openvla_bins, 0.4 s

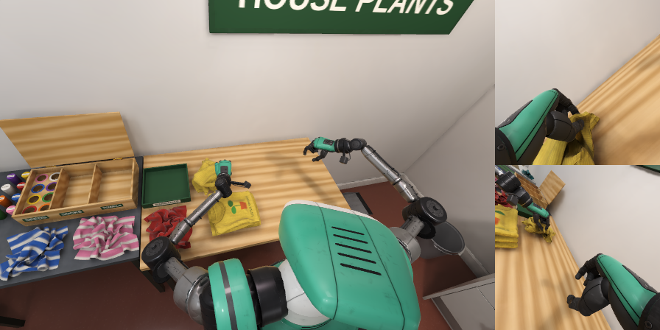R 296 -41 1074, -32 49 81, -80 -59 4, 21, tips 15 22 124, 15 72 125, 7 43 74, -10 41 66, -22 39 60. L -105 29 1132, -12 19 98, 0 98 -19, 0, tips 16 -42 122, 16 -59 124, 7 -45 62, -10 -43 56, -22 -42 51. Base. Camera 971, 10 -64 -76

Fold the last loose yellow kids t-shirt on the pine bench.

128 128 128 128 128 128 55 128 128 128 128 128 128 128 128 128 128 128 128 128 128 128 134 111 110 127 128 129 1 128 128 128 128 128 128 128 128 128 128 128 128 128 128 128 128 128 128
